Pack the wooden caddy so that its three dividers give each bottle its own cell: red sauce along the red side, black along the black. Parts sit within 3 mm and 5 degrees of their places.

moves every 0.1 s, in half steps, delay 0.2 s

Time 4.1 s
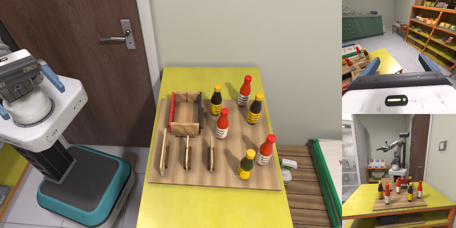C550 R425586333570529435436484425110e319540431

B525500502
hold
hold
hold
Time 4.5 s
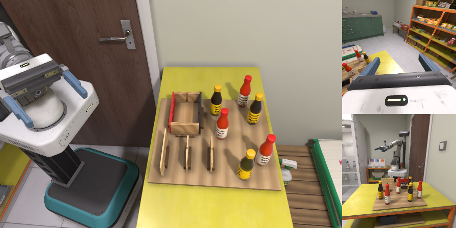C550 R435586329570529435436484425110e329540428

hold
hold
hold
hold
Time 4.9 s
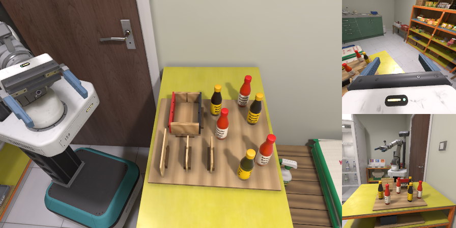C550 R435586329570529435436484425110e329540428

hold
B500500500
R502500499501500502500
R510504499500496506500
R522506497498492513500
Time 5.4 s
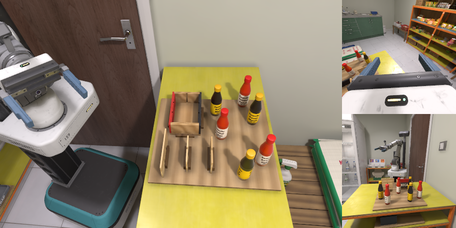C550 R435586329570529435436484425110e329540428

R532512494497488522500
R542516494495484531500
R553522495495480535500
R563526498495474542500
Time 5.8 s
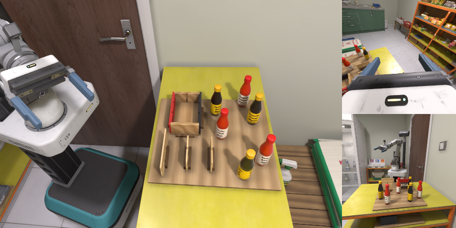C550 R441588328570538439445474421110e333537422

R570532500492468547500
R575536505492462551500
R581542509492458553500
R583546515493454555500
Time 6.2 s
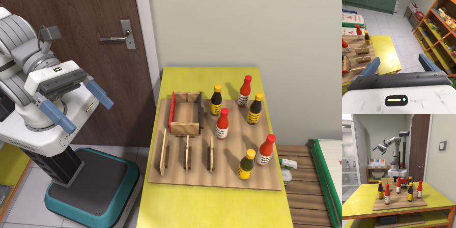C550 R455595328566557451475456414110e345533410

R583552521493448555500
R581556528493444555500
R576558534492440553500
R574558539495438550500
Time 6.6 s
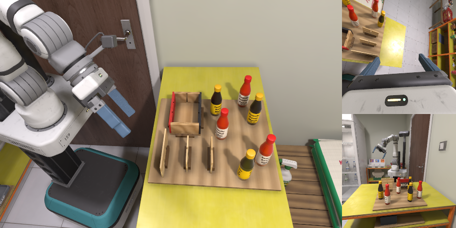C550 R471605332553579469525450417110e364531396

R566558541497438549500
R559558544500438546500
R553556546501440542500
R544552544504444537500
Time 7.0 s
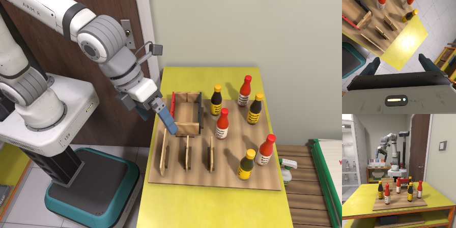C550 R487619342529595487577469444110e386535386

R537546543504448532500
R530542539505454528500
R525536536506460523500
R518528530504468520500
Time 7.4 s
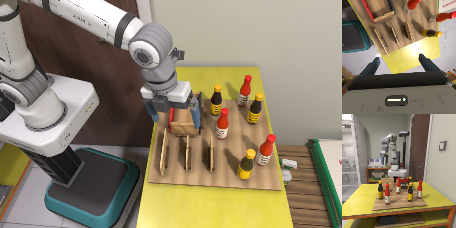C550 R493627350512599496595487472110e403542382

R514520523505476515500
R509514516503484510500
R505508509501490504500
hold
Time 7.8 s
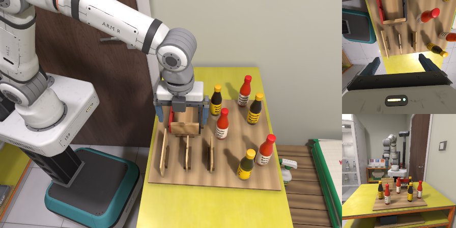C550 R497632355501600500600499490110e411546382

R497498499500500500500
hold
hold
R500500500
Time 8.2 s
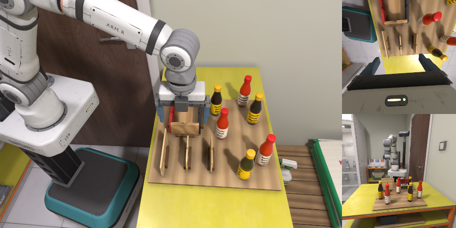C550 R497633355500600500600500492110e412546382

R500502500500500500460
R500518500500500500460
R500540500500500500460
R500570500500500500460
R500594500500500500460
R500598500500500500460
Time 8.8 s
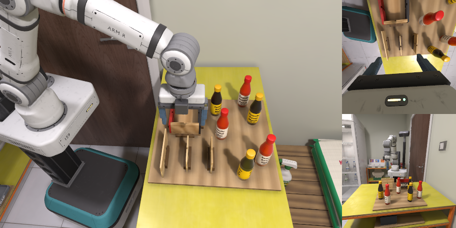C550 R497638355500600500600500492090e414548381

R498586501500500500460
R498560501
R498538501
R500516500
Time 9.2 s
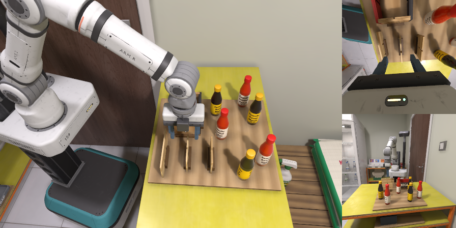C550 R497658355500600500600500492049e420552379

R500506500
hold
hold
hold
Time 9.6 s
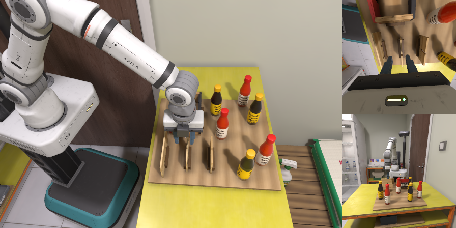C550 R497660355500600500600500492036e421553379

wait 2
R504516499502500499484
R508536498
R510556497502502499500
R508562499
R504556499
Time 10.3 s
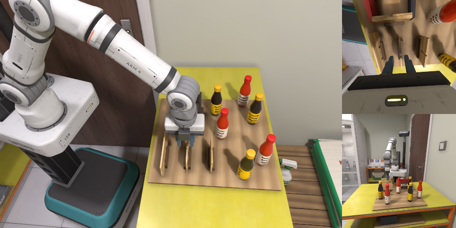C550 R498667355500600501600500491021e424556377

R502544499
R500528500
R500516500
hold
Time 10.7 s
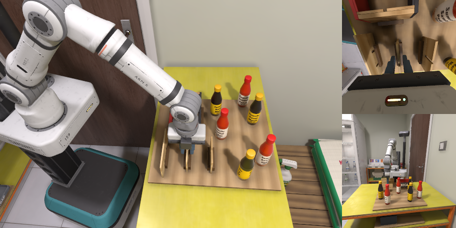C550 R499677355500600501600500491020e428561376

hold
R500500500500500500480
hold
hold
hold
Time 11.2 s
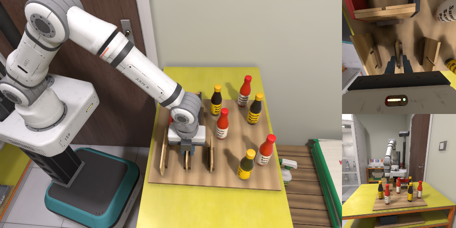C550 R499677354500600501600500491020e429561376

R498498501
hold
hold
R500500500
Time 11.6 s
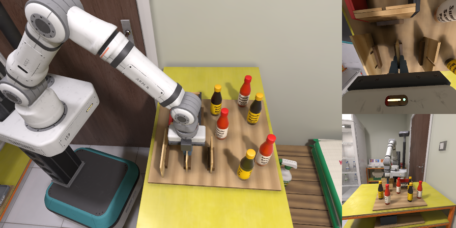C550 R499677355500600501600500491005e428561376

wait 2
R500478500
R501456502
R499430509
R500422519500498500500
R502434525501484497500
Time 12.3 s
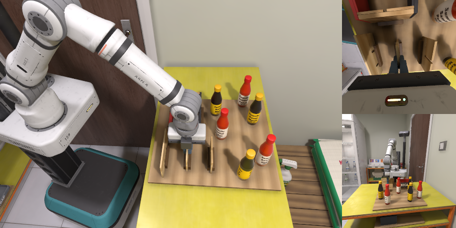C550 R499671355500600501600500491005e425558377

R501460527503470495500
R500478532503462495500
R502482537503460495500
R501484542503460495500
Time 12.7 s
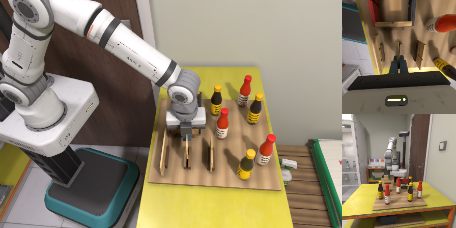C550 R499660360503600502600497505005e420552381

R502486544504460494500
R502486546504460494500
R502486546503460497500
R500486544503460495500
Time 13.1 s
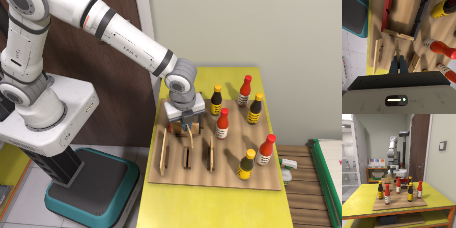C550 R499657368505600505594493533005e418550384

R500486546504460494500
R500486544504460494500
R502488546503460495500
R500488546503460495500
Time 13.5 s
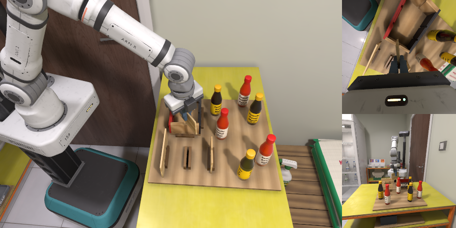C550 R499654378507599509581489558005e416548388

R500486546503460495500
R500486544504462494500
R500486544504462494500
R500486544503460497500
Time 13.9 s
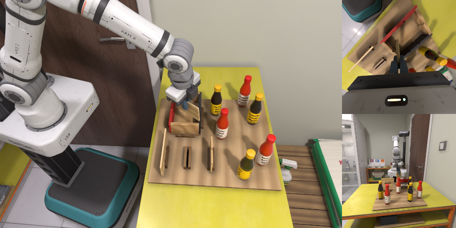C550 R499651387508599513561485578005e415547391

R500486546503460495500
R500488544503460495500
R499490542504460494500
R500496538504460494500
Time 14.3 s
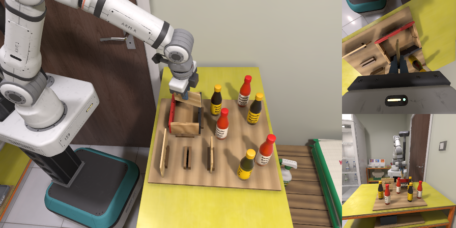C550 R499649398507598517532482593005e414546394

R500506534503464495500
R500528525501476497500
R500548519
R499548511
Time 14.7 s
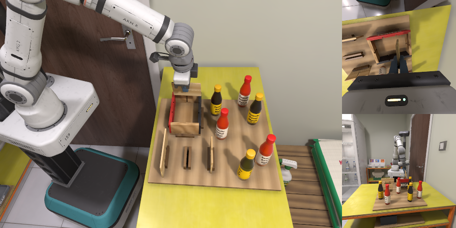C550 R499649404505598520510479597005e415547396

R499530504
R498512501
hold
hold
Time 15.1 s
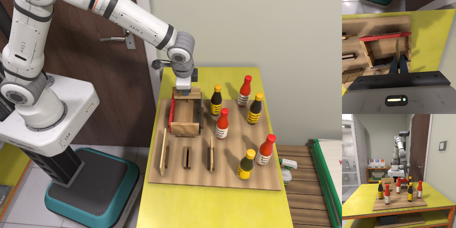C550 R499657406505598521508479597005e418549396

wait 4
R497500497
R494504494
R494508494
R497510497
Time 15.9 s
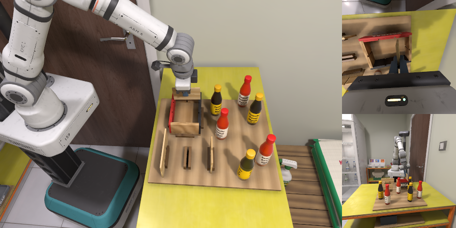C550 R499658405505598521508479597005e418549396

R500512500
R500512500
R498508501
R494502502
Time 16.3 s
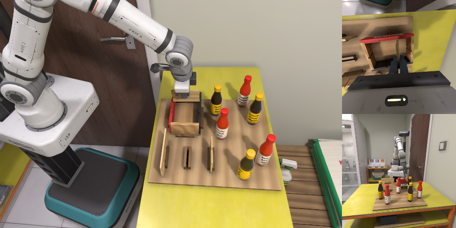C550 R498660405505598521508479597005e419550395

R496502501501500502500
R500504500500500506500
R503504495
R503504495497500503500
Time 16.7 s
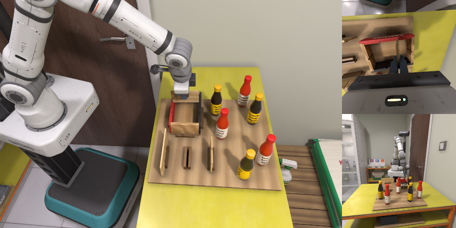C550 R498661405504598521508479597005e420550395

R501506502485500501500
R501506508473500502500
R502504508478500503500
R501500504490500501500
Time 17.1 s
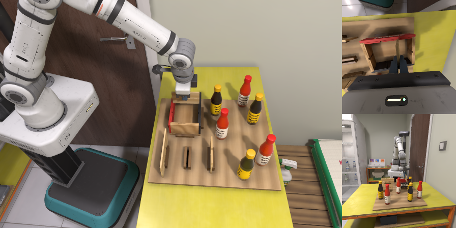C550 R498662405501599515509485599005e421551398

hold
R500498500
R501500502
R501510502494500500500
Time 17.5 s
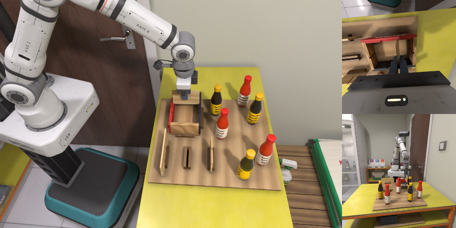C550 R498662406500600507509493599005e421551399

R499520504488500502500
R499534504488500502500
R501544502494500500500
R500546500
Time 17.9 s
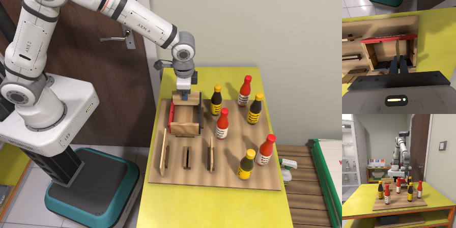C550 R498666406500600501509499600005e423553401

R500538500
R498526501
R500516500
R500508500
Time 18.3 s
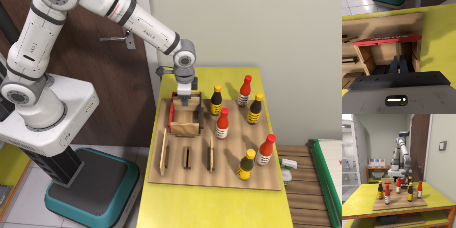C550 R498674406500600500509500600005e427556402

hold
hold
R498502501500500500513
hold
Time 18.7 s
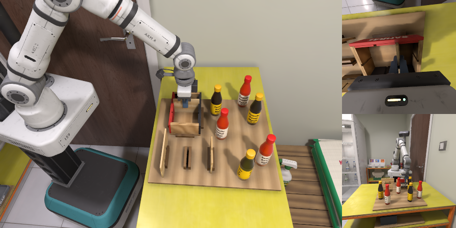C550 R498675406500600501509499600005e427556402

hold
hold
hold
hold
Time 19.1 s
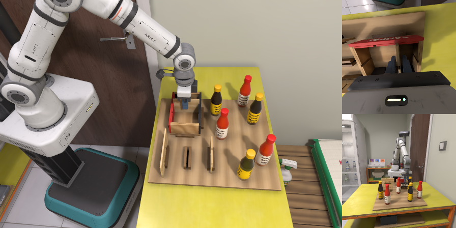C550 R498675407500600501509500600018e427556402

hold
hold
hold
R500478500
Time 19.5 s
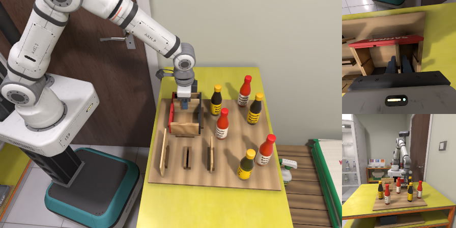C550 R498675407500600501509499600018e427556402

R502456499500500500518
R503438491500506500500
R506440481500514500500
R513456468500526500500
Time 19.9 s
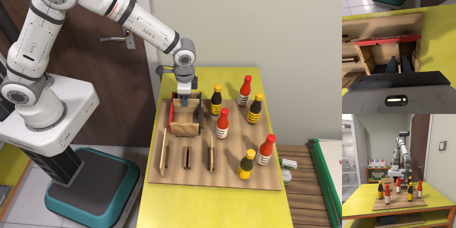C550 R499668406500600501510500599022e424554401

R515476461500536500500
R517490456500540500500
R519494454500540500500
R516494453498540501500
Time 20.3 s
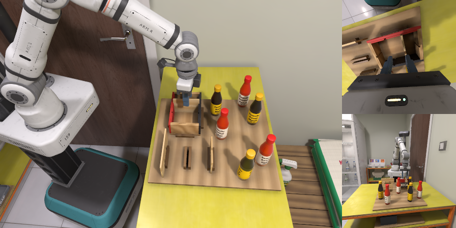C550 R502661399500600501532499595036e423553398

R517494455498540501500
R519492454500540500500
R519492454500540500500
R518494452500540500500
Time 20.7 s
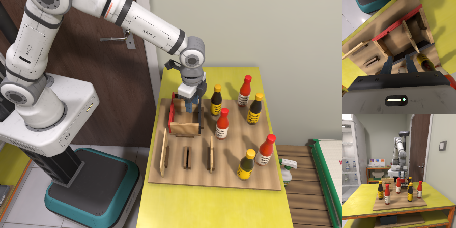C550 R505660389500600500558500582036e425554394

R517494455500540500500
R517492455500540500500
R517492455497540499500
R519494454497540499500
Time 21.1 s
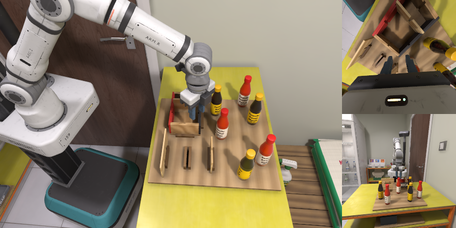C550 R509658380500600501579500562036e427557389

R519494454500540500500
R518494452500540500500
R517494455500540500500
R517492455500540500500
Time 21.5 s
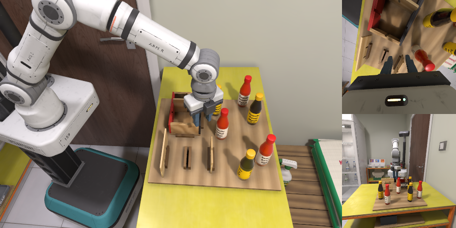C550 R513657370500600500593500537036e430560385

R517492455500540500500
R517494455500540500500
R517496456498540501500
R513506464498532501500
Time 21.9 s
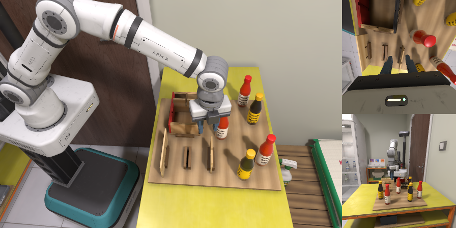C550 R516656361500600501600500509036e432563380

R510516473499522498500
R504522488499510498500
R501520497
R500512500500500500500
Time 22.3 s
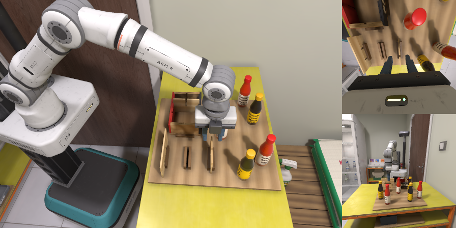C550 R519658355500600500600500492036e434567377

R500504500
hold
hold
hold
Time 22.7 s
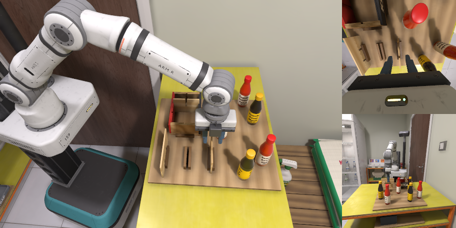C550 R519660355500600500600500492036e435567377

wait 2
R499516496500500500484
R498536492
R498558488
R499564490
R500558494
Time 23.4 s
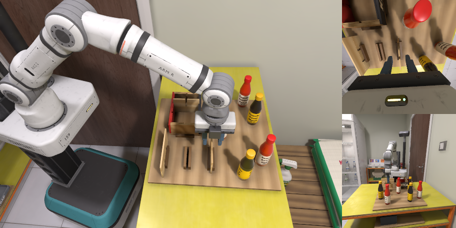C550 R519667354500600500600500492025e437570376

R499544498
R500528500
R498516501
hold
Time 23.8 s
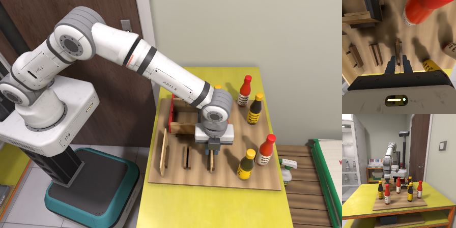C550 R519676353500600500600500492020e439574375

hold
hold
R500500500500500500480
hold
hold
